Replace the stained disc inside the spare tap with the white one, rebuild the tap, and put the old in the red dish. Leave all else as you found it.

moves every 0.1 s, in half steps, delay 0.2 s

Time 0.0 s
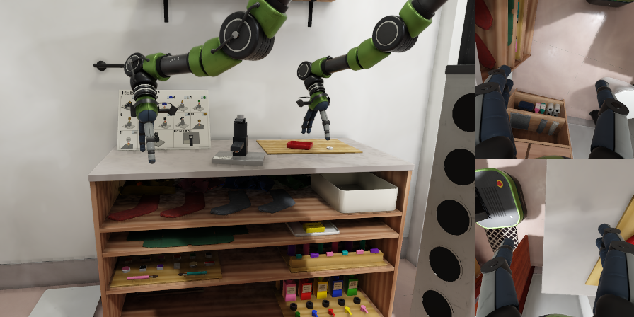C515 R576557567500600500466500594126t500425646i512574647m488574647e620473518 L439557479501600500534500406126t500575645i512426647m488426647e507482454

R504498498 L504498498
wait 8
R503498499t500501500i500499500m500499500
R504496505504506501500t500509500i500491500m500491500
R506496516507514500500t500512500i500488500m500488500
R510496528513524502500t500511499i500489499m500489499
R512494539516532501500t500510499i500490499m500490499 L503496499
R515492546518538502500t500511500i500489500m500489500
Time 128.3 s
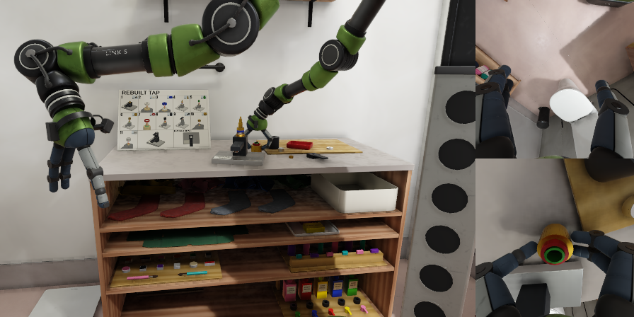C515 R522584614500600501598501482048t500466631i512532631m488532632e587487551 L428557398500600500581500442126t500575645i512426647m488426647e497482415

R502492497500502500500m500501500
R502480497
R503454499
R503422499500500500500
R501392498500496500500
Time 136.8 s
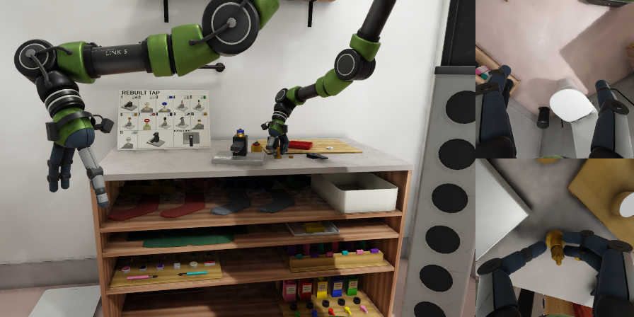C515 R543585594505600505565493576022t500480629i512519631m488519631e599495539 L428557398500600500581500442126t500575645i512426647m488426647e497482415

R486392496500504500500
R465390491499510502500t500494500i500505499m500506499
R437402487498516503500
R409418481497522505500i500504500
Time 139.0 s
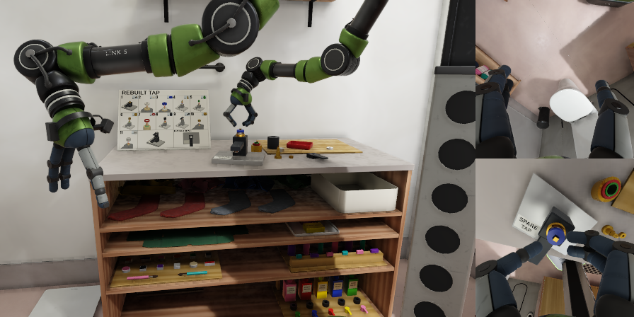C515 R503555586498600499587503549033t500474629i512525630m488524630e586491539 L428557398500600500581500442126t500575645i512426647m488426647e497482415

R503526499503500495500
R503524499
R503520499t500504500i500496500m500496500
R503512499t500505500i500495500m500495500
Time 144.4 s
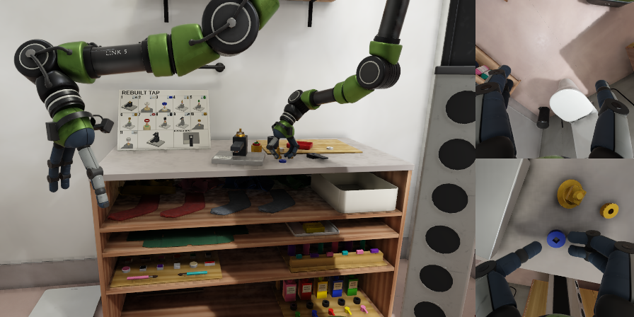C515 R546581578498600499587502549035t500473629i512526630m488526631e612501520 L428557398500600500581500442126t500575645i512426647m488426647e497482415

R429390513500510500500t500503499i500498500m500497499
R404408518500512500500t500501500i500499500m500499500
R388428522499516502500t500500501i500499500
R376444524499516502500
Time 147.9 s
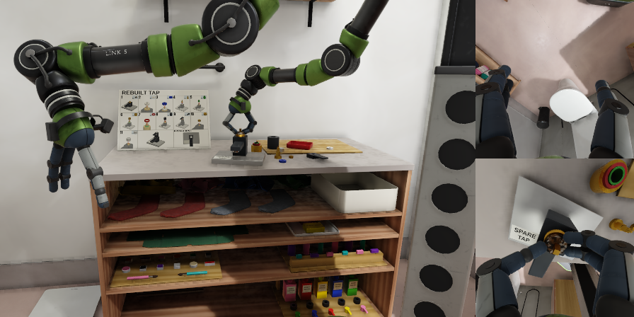C515 R503562586501600501593499538022t500480628i512520630m488520630e585491538 L428557398500600500581500442126t500575645i512426647m488426647e497482415

R502464501t500503499i500497499
R503460499
R503464499
R503476499
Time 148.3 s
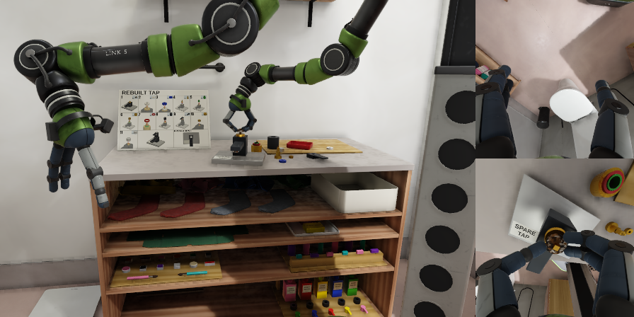C515 R503558586501600501591499540023t500480629i512520630m488520631e586491538 L428557398500600500581500442126t500575645i512426647m488426647e497482415

hold
hold
hold
R507488500
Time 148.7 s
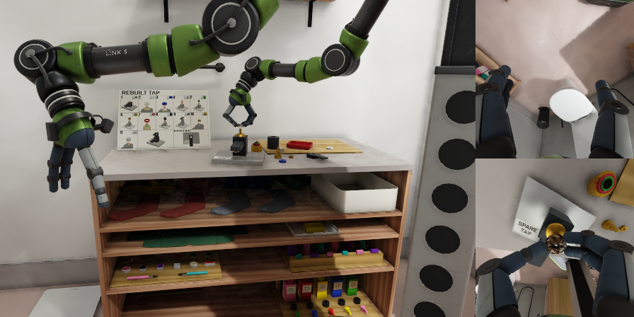C515 R503555586501600501591499540023t500480629i512520630m488520630e586492538 L428557398500600500581500442126t500575645i512426647m488426647e497482415

R515480503
R545482508
R575494513499502502500
R605512519499504502500
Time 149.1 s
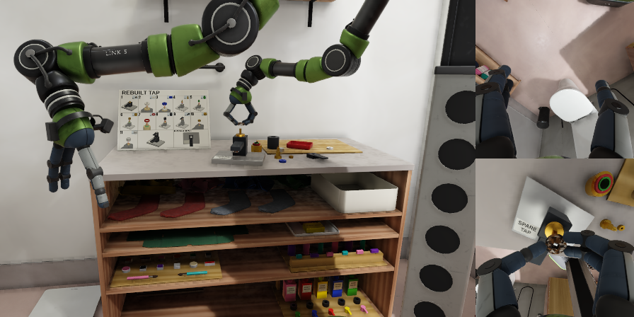C515 R507552587501600501591499540023t500480629i512520630m488520630e587492537 L427557398501600500581500442126t500575645i512426647m488426647e497482415

R622526523499504502500
R629534525499504502500
R631538526
R629540525500504500500
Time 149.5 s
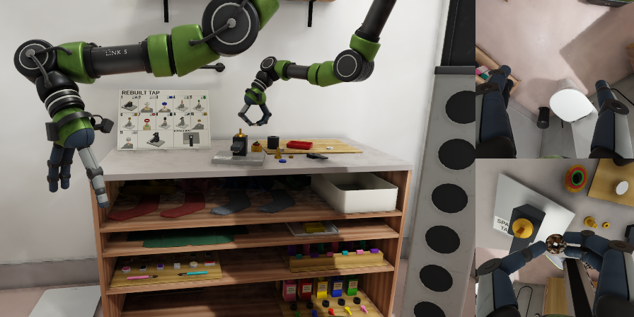C515 R524556590500600500592500539023t500480629i512520630m488520630e599497533 L428557398500600500581500442126t500575645i512426647m488426647e497482415

R630540524500504500500
R630540524500504500500
R630538524500504500500
R632538525500504500500
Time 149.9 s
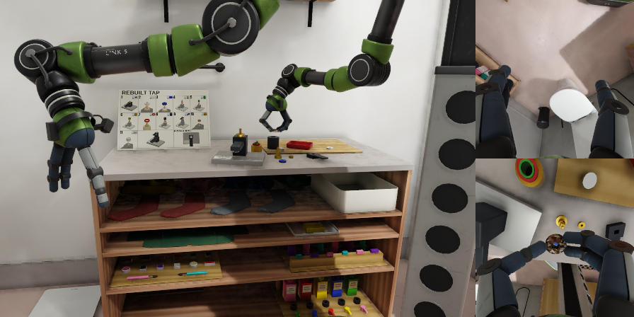C515 R545562594499600500593501536023t500480629i512520630m488520630e608500528 L428557398500600500581500442126t500575645i512426647m488426647e497482415

R631538526500504500500m500496499
R630540524
R630540524500504500500m500496498
R630540524t500504498i500496498
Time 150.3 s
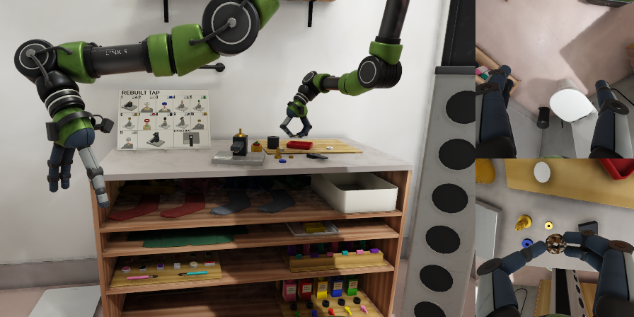C515 R569570599498600500594502534023t500480629i512519630m488520631e614501525 L428557398500600500581500442126t500575645i512426647m488426647e497482415

R630540524500504500500t500505498
R628538524500504500500m500496498
R624540522
R611544520500504500500
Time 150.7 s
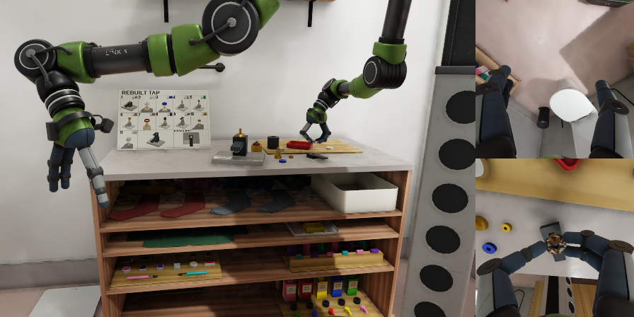C515 R588576602498600499595503532022t500480629i512519630m488520630e618501525 L428557398500600500581500442126t500575645i512426647m488426647e497482415

R592546517
R560546511
R530544505
R512538500t500503499
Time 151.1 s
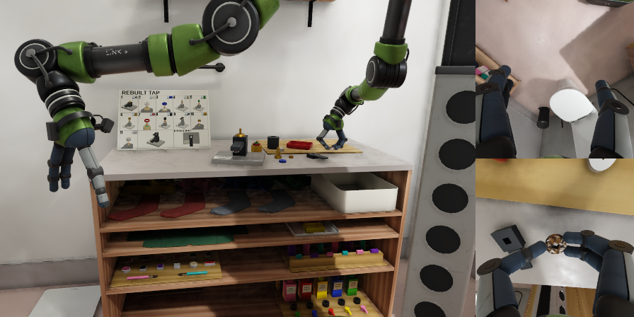C515 R604583606497600499595503531022t500480629i512519630m488520630e620500530 L428557398500600500581500442126t500575645i512426647m488426647e497482415

R504528501t500502500i500498499m500498499
R503516499t500501500i500499500m500499500
R501508498t500499500i500501500m500501500
Rt500498499i500502500m500502500
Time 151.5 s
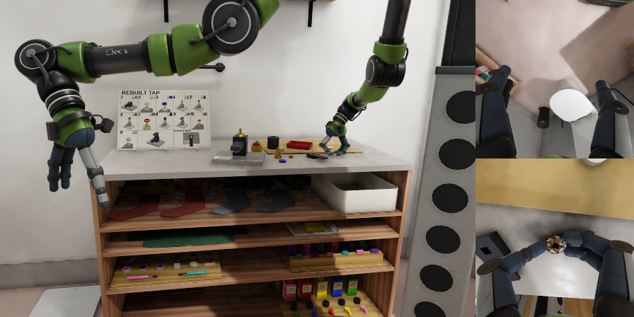C515 R605589606497600499595503531023t500479630i512519630m488520630e620500532 L428557398500600500581500442126t500575645i512426647m488426647e497482415

Rt500497500i500504500m500504500
Rt500496500i500504500m500504500
Rt500496500m500504500
Rt500496500m500503500
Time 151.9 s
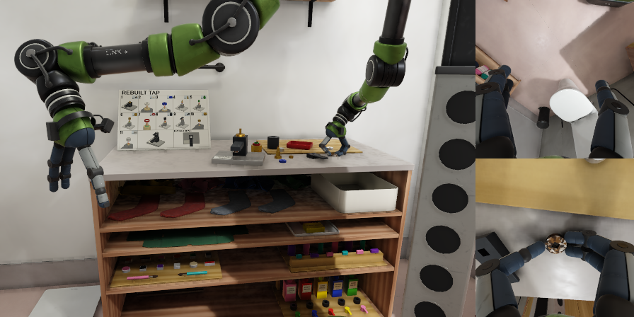C515 R605589606498600499595503531029t500477629i512523630m488523630e620500532 L428557398500600500581500442126t500575645i512426647m488426647e497482415

Rm500503500
Ri500501500
hold
R500502500
hold
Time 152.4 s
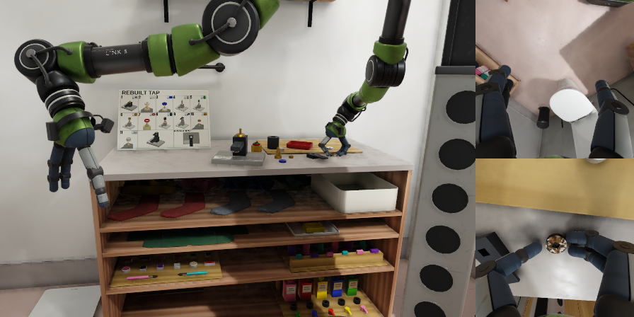C515 R605589606498600499595502531035t500474629i512525630m488526630e620500532 L428557398500600500581500442126t500575645i512426647m488426647e497482415

hold
Rm500500501
hold
Rt500500501
hold
R502496501
R503484499m500499501
R504464512500502500500t500501500i500499500m500499500
R506444535500504500500t500504499i500498500m500497499
R510440569500508500500t500501500i500500501m500499500
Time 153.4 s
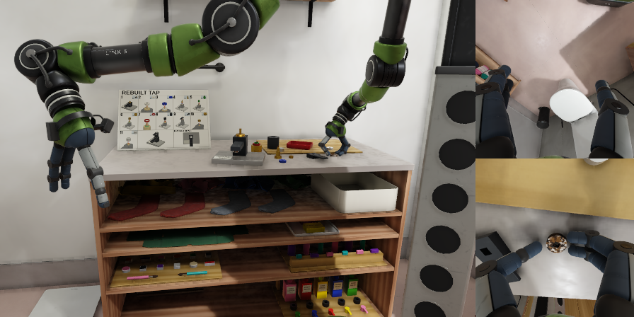C515 R605587606498600499595502531034t500474629i512525630m488526631e620500532 L428557398500600500581500442126t500575645i512426647m488426647e497482415

R512448601500510500500
R516466618499512502500i500501500
R516486618499512502500t500499500
R513506593500510500500
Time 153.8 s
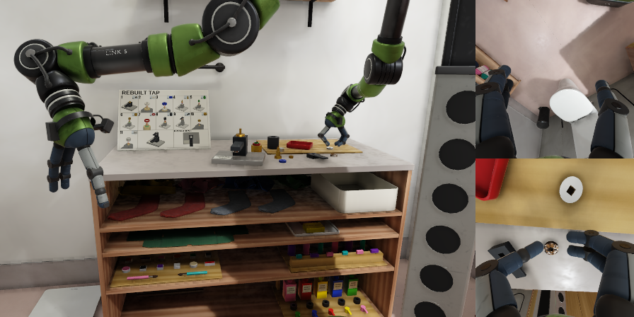C515 R607579620498600499597502526032t500475629i512524631m488525631e621496543 L428557398500600500581500442126t500575645i512426647m488426647e497482415

R509520556
R505522525
R503514507
hold
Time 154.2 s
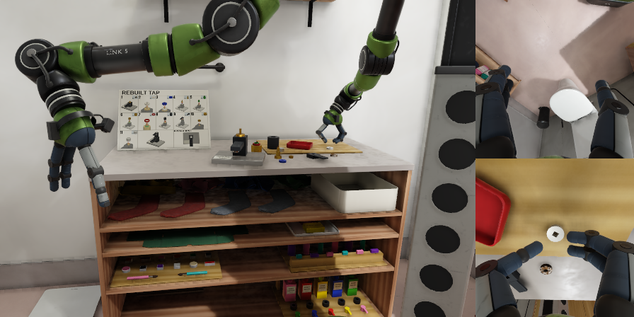C515 R608581633498600499598503521033t500475629i512525630m488525631e622489558 L428557398500600500581500442126t500575645i512426647m488426647e497482415

hold
hold
hold
hold
hold
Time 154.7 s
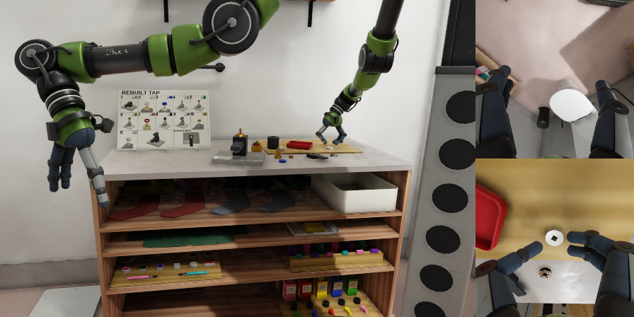C515 R608582633498600499598502521033t500474629i512525630m488525631e622489559 L428557398500600500581500442126t500575645i512426647m488426647e497482415

hold
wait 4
R499506497
R498514496
R498522496
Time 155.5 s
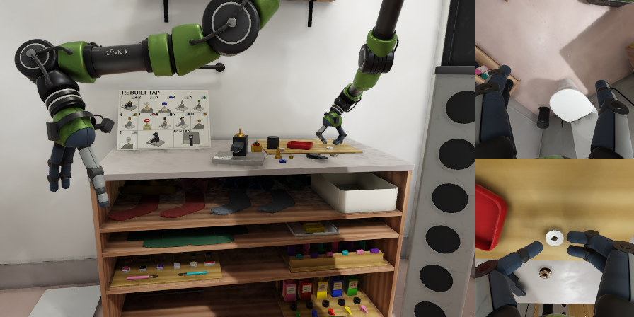C515 R608582633498600499598502521033t500474629i512525630m488525631e622489559 L428557398500600500581500442126t500575645i512426647m488426647e497482415

R499526497
R499522497
R501518498t500504500i500496500m500496500
R499512497t500505500i500495500m500495500
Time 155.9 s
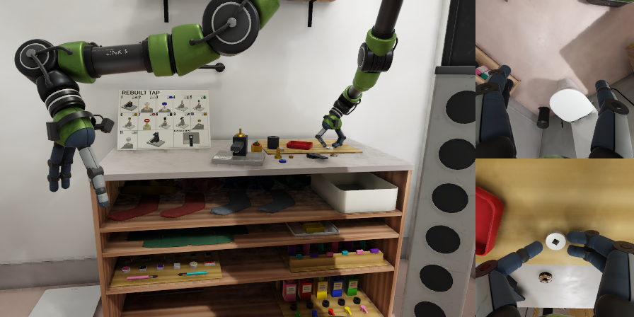C515 R608586632498600499598502521033t500475629i512525630m488525631e622487562 L428557398500600500581500442126t500575645i512426647m488426647e497482415

Rt500505500i500495500m500495500
R501504498t500502500i500498500m500498500
Rt500502499m500499499
Rt500503499i500498499m500497499
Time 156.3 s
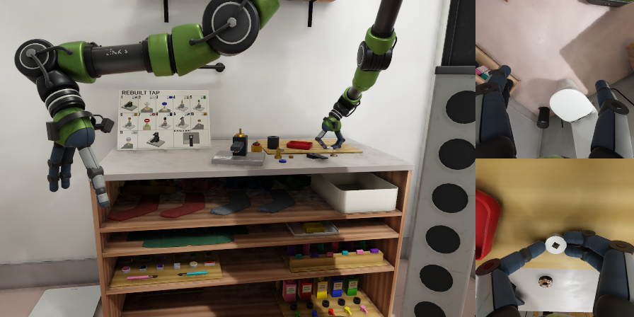C515 R608587632498600500598502521024t500479629i512520630m488521631e622486563 L428557398500600500581500442126t500575645i512426647m488426647e497482415

R504502498t500505498i500497499m500496499
R502494497i500497499m500496499
R502484497i500496499m500496499
R501474498
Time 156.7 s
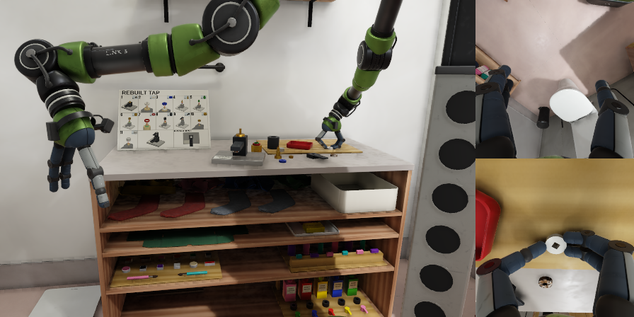C515 R608587633498600500598502521022t500480628i512520630m488520630e622486563 L428557398500600500581500442126t500575645i512426647m488426647e497482415

R501468498m500495498
R502476497t500505498
hold
hold
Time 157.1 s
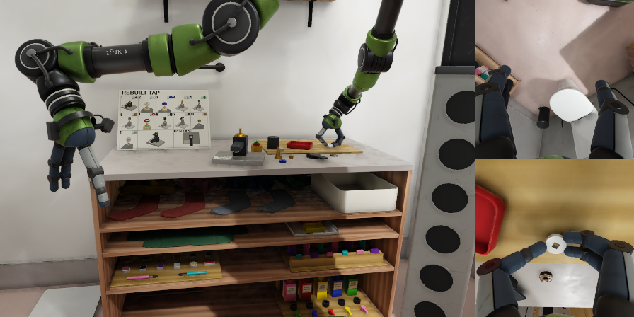C515 R608583632498600500598502521022t500480628i512519630m488520631e622489559 L428557398500600500581500442126t500575645i512426647m488426647e497482415

hold
hold
R498488499
R492476494
R468462484500498500500
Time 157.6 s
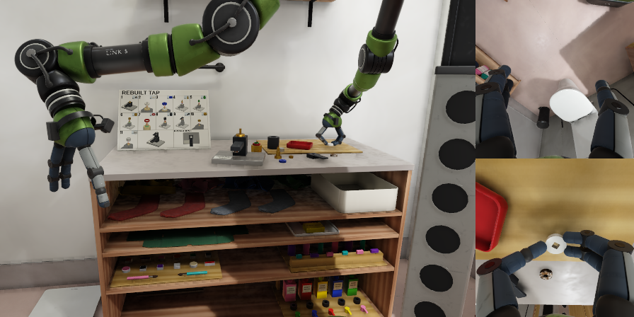C515 R608583632498600499598502521022t500480628i512519631m488520631e622489559 L428557398500600500581500442126t500575645i512426647m488426647e497482415

R440456470500496500500
R414456460500494500500
R395458452500492500500
R385462446500492500500
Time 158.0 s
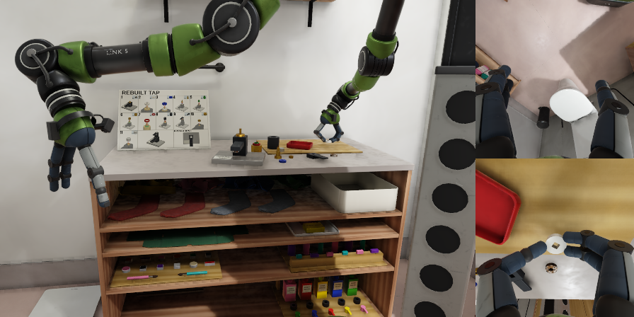C515 R602577630498600500597502523022t500480628i512519631m488520631e619493551 L428557398500600500581500442126t500575645i512426647m488426647e497482415

R380464445500492500500
R382466444499492502500
R382466446501490503500
R383468445501490503500
